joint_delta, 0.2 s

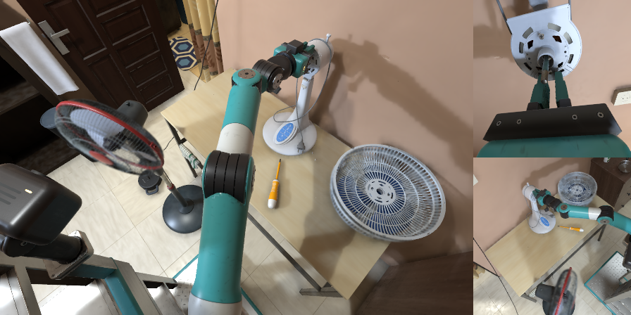R joints -38 51 48 34 2 4, 907 248 1164, 99 7 -15, -7 100 0, 14. Torso joints 604. Camera 359 -86 1589, 31 41 -86, 74 -67 -6

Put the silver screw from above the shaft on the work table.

R502518466500512491500
